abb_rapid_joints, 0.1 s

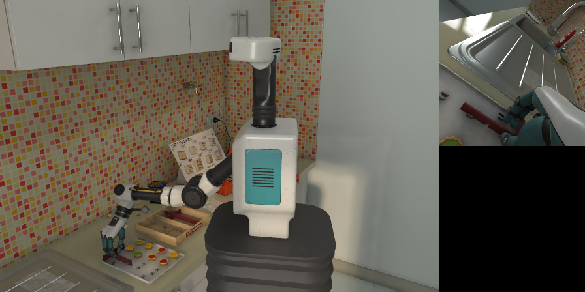R joints 40 8 49 45 -78 -76, 574 -198 38, 2 5 -100, 40 92 5, 13, tips 15 33 124, 23 61 125, 6 60 126, -10 40 66, -21 39 59. Torso joints 438. Base. Camera -67 1010 860, 17 -94 -29, -98 -17 -2
MoveAbsJ [40.1,8.0,49.5,44.6,-78.1,-76.2], vmax, fine, tool0;
g_MoveTo 12.7;
Set_thumb [15.3,32.9,124.3];
Set_index [23.3,60.9,125.1];
Set_middle [6.2,60.2,125.5];
Set_ring [-9.9,39.9,66.0];
Set_little [-21.4,38.9,59.2];
Set_torso [438.0];
Set_base [0.0,0.0,0.0];

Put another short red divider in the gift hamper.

MoveAbsJ [40.9,7.9,46.0,44.9,-76.3,-78.1], vmax, fine, tool0;
g_MoveTo 12.2;
Set_thumb [15.5,32.8,124.3];
Set_middle [6.2,60.1,125.6];
Set_ring [-9.9,39.9,65.9];
Set_little [-21.2,39.0,59.3];
Set_base [0.0,0.1,0.0];
